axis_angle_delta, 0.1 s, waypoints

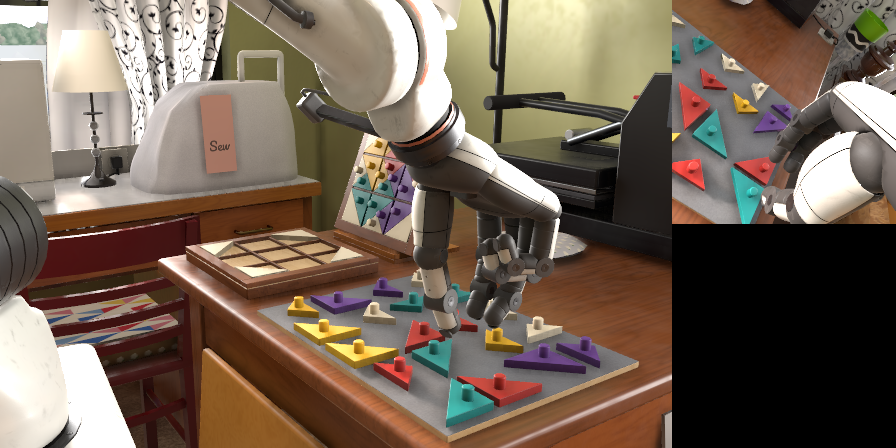R 504 -131 115, 2 1 -100, 98 17 2, 28, tips 22 42 176, 33 91 178, 9 91 178, -14 57 94, -31 55 85. Camera 89 -664 371, 44 87 -24, 89 -45 0

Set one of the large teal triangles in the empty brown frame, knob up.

position: 0.0 0.1 -2.9; rotation: -0.75 -0.41 -0.51 0.5; gripper: 2.8; thumb: 0.0 0.0 0.0; index: 0.0 0.0 0.0; middle: 0.0 0.0 0.0; ring: 0.0 0.0 -0.1; little: 0.0 0.0 0.0
